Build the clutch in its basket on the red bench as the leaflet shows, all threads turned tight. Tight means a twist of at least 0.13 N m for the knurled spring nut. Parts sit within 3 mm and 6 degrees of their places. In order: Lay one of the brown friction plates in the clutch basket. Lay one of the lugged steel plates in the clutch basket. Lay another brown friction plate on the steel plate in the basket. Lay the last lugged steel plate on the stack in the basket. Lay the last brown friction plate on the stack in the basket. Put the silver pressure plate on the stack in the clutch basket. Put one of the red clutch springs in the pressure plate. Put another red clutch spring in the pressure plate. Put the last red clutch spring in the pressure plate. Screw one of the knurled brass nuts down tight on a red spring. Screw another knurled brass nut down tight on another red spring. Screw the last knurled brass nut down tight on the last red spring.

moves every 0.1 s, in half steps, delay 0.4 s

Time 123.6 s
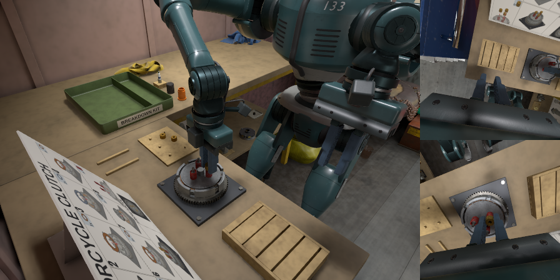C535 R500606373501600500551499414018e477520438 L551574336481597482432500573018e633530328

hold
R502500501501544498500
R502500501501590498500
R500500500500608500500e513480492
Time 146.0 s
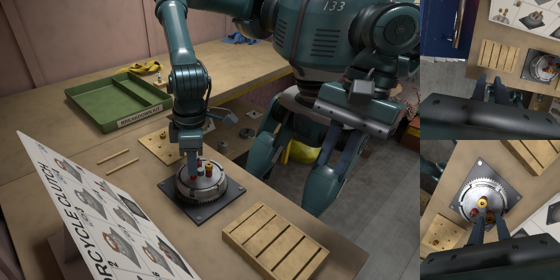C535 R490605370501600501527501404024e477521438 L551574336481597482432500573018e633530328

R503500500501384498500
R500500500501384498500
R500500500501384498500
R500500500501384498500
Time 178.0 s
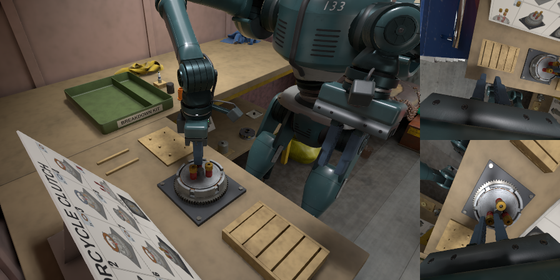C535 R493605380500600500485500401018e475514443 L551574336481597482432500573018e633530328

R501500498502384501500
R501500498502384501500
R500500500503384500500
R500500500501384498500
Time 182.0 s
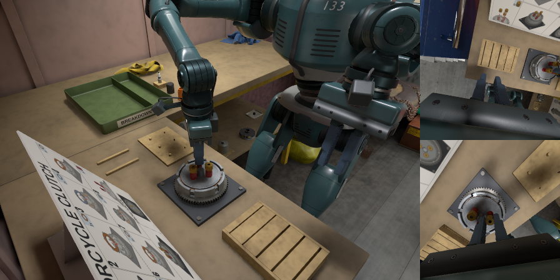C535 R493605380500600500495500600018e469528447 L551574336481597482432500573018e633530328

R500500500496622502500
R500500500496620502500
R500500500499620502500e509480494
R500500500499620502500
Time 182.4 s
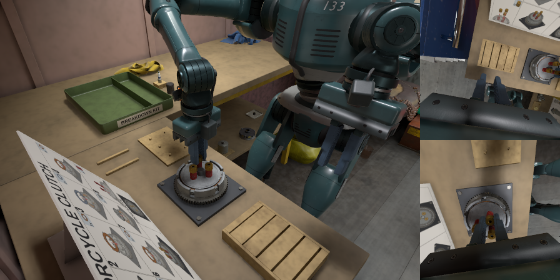C535 R493605380501600500582499558018e470524446 L551574336481597482432500573018e633530328

R500500500499622502500
R500500500499622502500
R498500499499620502500
R498500499499620502500e513474492
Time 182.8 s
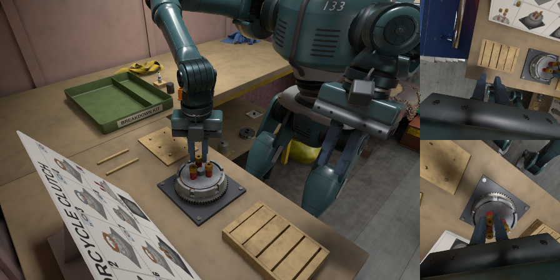C535 R493606380501600500596499473018e471521445 L551574336481597482432500573018e633530328

R497500500498622503500
R497500500498622503500
R497500500499620502500
R497500500497620500500
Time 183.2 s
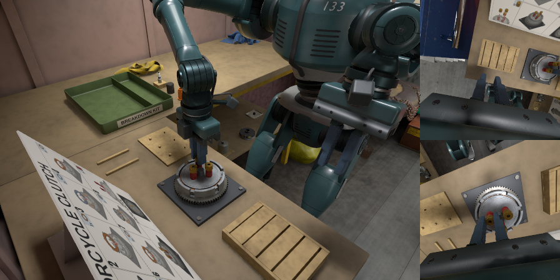C535 R493606380501600500539500408018e473517444 L551574336481597482432500573018e633530328

R497500500497606500510
R497500500499522502506
R500500500502432501500
R502500501502388501500
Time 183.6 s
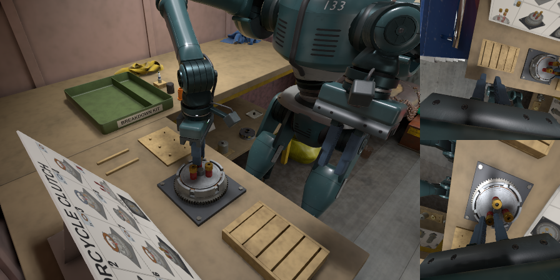C535 R493606380501600500463500407018e476514443 L551574336481597482432500573018e633530328

R500500500500380500500
R500500500501380498500
R501500498503378500500e491518506
R501500498502378501500
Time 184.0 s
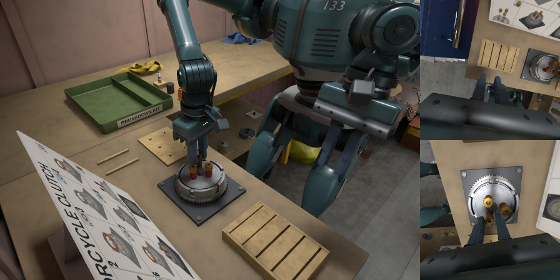C535 R493606380500600500446500416024e476513442 L551574336481597482432500573018e633530328

R500500500502378501500
R500500500501380498500
R500502500503380500500
R500500500503378500500
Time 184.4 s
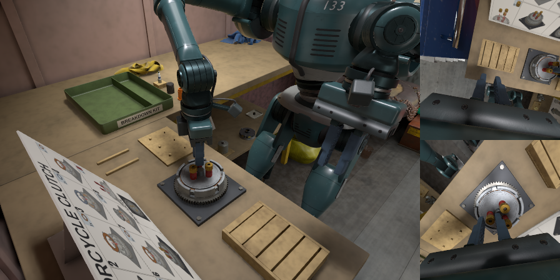C535 R493606380500600500542500409024e473519444 L551574336481597482432500573018e633530328

R500500500503378500500e495510504
R500500500501380498500
R500500500500380500500
R500502500500378500500
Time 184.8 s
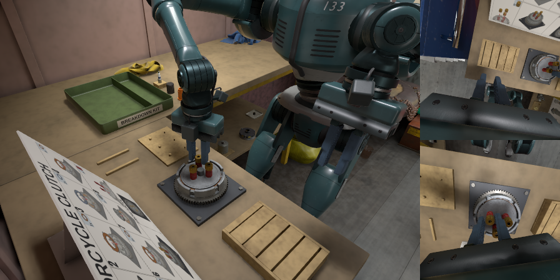C535 R493606380500600500594500465024e471522445 L551574336481597482432500573018e633530328

R500500500503378500500
R502500501503380500500
R501500498503380500500e499506502
R500500500502380501500
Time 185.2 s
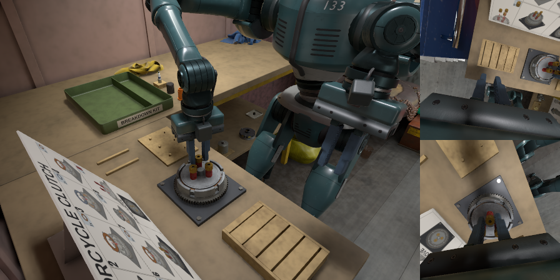C535 R493606380500600500580500560024e469526447 L551574336481597482432500573018e633530328

R500500500502380501500
R500500500501378498500
R500500500503378500500
R500500500503380500500
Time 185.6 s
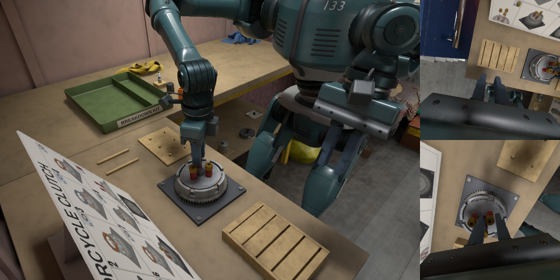C535 R493606380500600500503500600024e469528447 L551574336481597482432500573018e633530328

R501500498503380500500e500502500
R500500500503378500500
R500500500500388500500
R500502500500428500500
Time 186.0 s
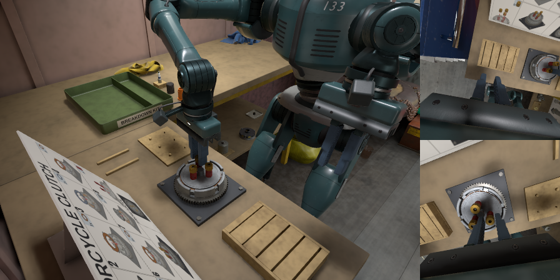C535 R493606380500600500431500573024e468530448 L551574336481597482432500573018e633530328

hold
hold
hold
R500498500500550500476
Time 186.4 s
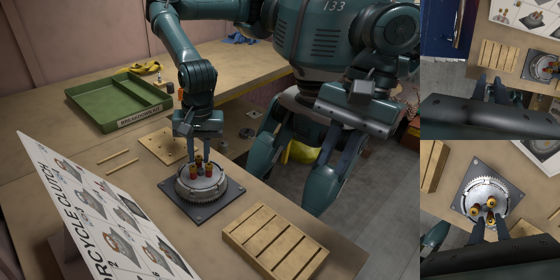C535 R493606380500600500400500494024e468531448 L551574336481597482432500573018e633530328

R500498500498600499500
R500500500497620500500e502490497
R500500500497620500500
R502500501497622500500
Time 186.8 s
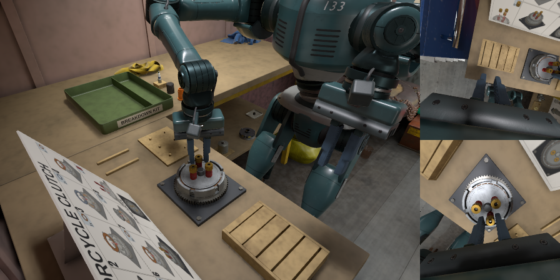C535 R493606380500600500401500487023e468531448 L551574336481597482432500573018e633530328

R502500501498622499500e503486500
R502500501498622499500
R502500501498622499500
R500500500497620500500
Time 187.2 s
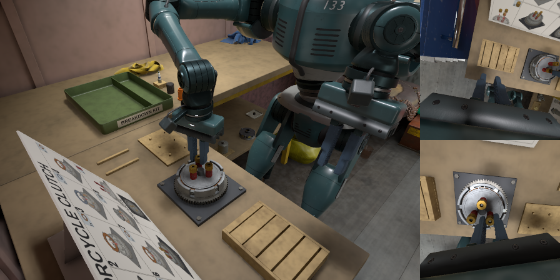C535 R493606380500600500426500567017e468530448 L551574336481597482432500573018e633530328

R501500498497622500500
R501500498497622500500e505484496
R501500498497622500500
R500500500497622500500
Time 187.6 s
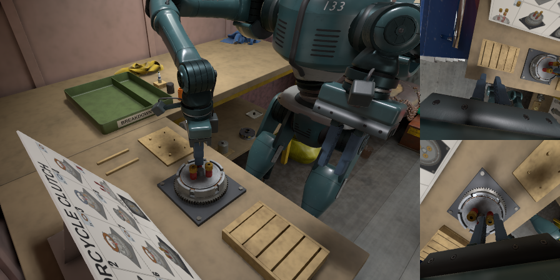C535 R493606380500600500507500600017e469528447 L551574336481597482432500573018e633530328

R500500500496620502500
R500500500496620502500
R500500500496622502500e508478496
R500500500499622502500
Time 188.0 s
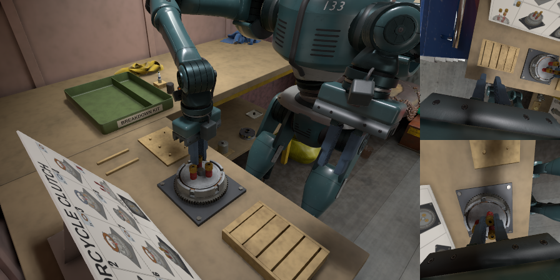C535 R493606380501600501583499556017e470525446 L551574336481597482432500573018e633530328

R498500499499622502500
R498500499499622502500
R498500499499622502500
R498500499499620502500e513476492
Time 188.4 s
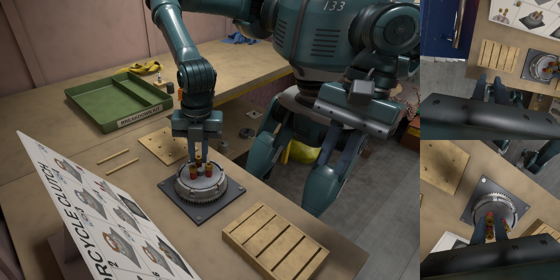C535 R493606380501600500596499471017e471521445 L551574336481597482432500573018e633530328

R497500500498622503500
R497500500498622503500
R497500500499622502500
R497500500499622502500
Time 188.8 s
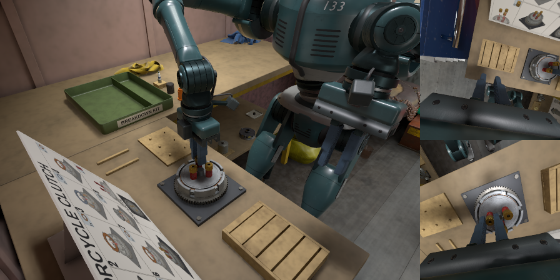C535 R493606380501600500547500412017e472519445 L551574336481597482432500573018e633530328

R500500500500480500500
hold
hold
hold
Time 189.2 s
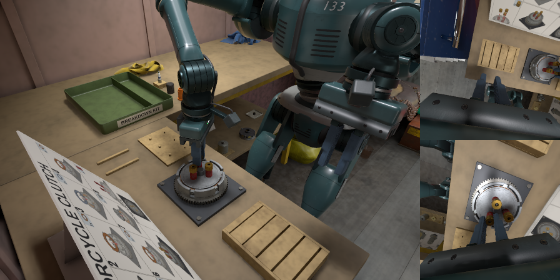C535 R493606380500600500461500408018e475515443 L551574336481597482432500573018e633530328

hold
R500500500500542500500
R500500500500588500500
R500500500497610500500e519472491
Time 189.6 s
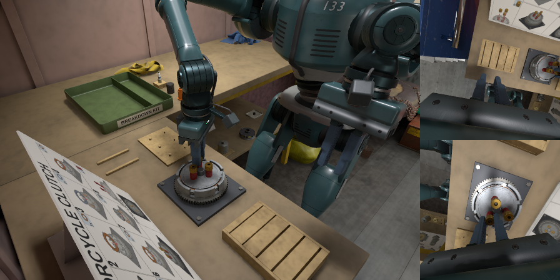C535 R493606380500600500469500405018e475515443 L551574336481597482432500573018e633530328

R500500500497604500500
R500500500500564500500
R500500500500526500500
hold
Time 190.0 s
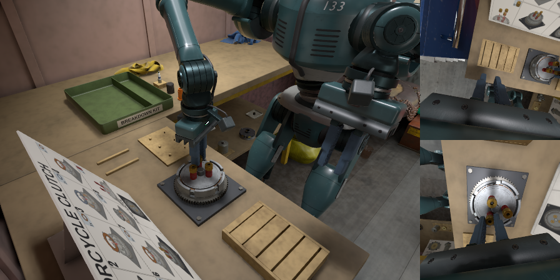C535 R493606380500600500434500425018e477512442 L551574336481597482432500573018e633530328

hold
R499500502500502500510
R499500502500502500506
hold
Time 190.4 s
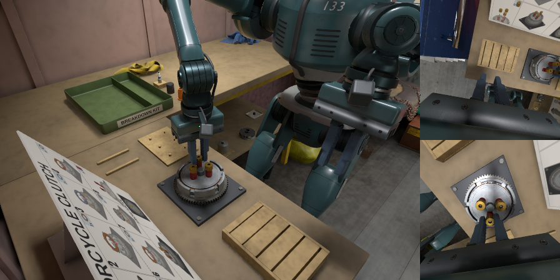C535 R493606379501600500411500455018e478510441 L551574336481597482432500573018e633530328

hold
R500498500500494500500
R501488498500458500500
R501476498500418500500
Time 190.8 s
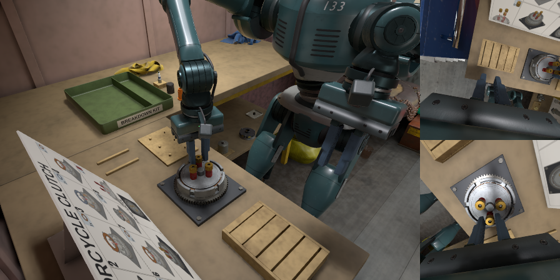C535 R493606380501600500410501456024e478510441 L551574336481597482432500573018e633530328

R502460501500400500500
R501448506502396501540
R503434512502396501540
R507430518503398500540
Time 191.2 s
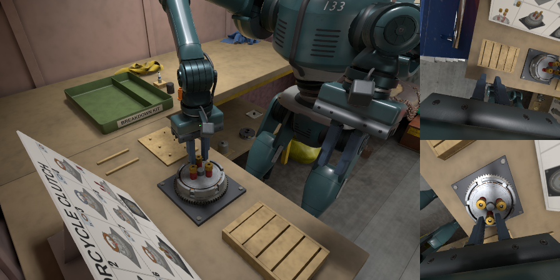C535 R493604380501600500421500438024e477511443 L551574336481597482432500573018e633530328

R507438518503396500537
R506454515503396500500
R504468511500396500500
R501476508500404500500
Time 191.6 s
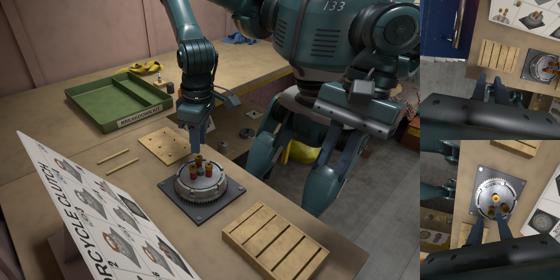C535 R494594381500600500477500403033e475509447 L551574336481597482432500573018e633530328

R501488506503440500500
R502496501503478500500
R501500498
hold
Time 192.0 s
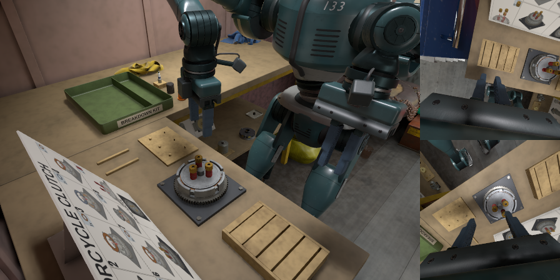C535 R495583384500600500551500414069e472508453 L551574336481597482432500573018e633530328

hold
hold
hold
hold
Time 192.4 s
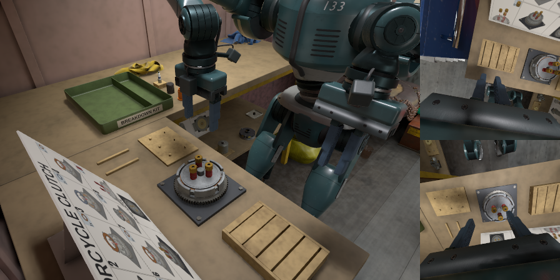C535 R495581385500600500573500431070e471509454 L551574336481597482432500573018e633530328

hold
hold
hold
hold
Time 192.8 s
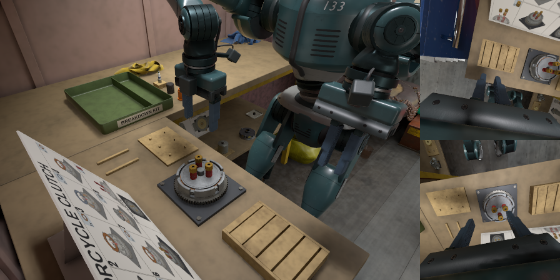C535 R495582385500600500572500431070e471509454 L551574336481597482432500573018e633530328

hold
hold
hold
hold
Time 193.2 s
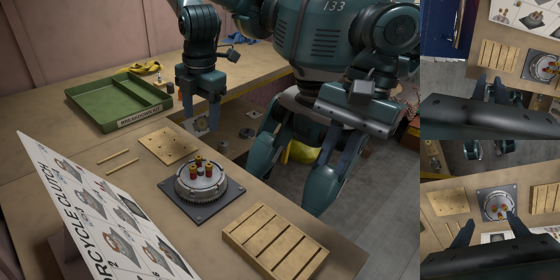C535 R495582385500600500572500431070e471509454 L551574336481597482432500573018e633530328

done
